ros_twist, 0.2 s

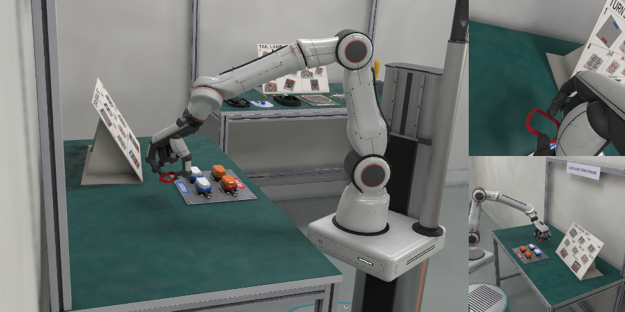R 465 -413 866, -4 7 -100, 26 -96 -8, 22, tips 24 37 155, 24 96 156, 9 64 89, -15 60 80, -31 59 72. Base. Camera 1451 838 1459, -67 -67 -31, -72 70 4

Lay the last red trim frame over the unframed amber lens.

twist: {linear: {x: -0.179, y: -0.020, z: 0.000}, angular: {x: 0.02, y: -0.01, z: 0.69}}
gripper: {position: 0.007}
thumb: {thumb_x: 0.000, thumb_y: 0.000, thumb_z: 0.000}
index: {index_x: 0.000, index_y: 0.000, index_z: 0.000}
middle: {middle_x: 0.000, middle_y: 0.000, middle_z: 0.000}
ring: {ring_x: 0.000, ring_y: 0.000, ring_z: 0.000}
little: {little_x: 0.000, little_y: 0.000, little_z: 0.000}
cmd_vel: {linear: {x: 0.000, y: 0.000}, angular: {z: 0.00}}
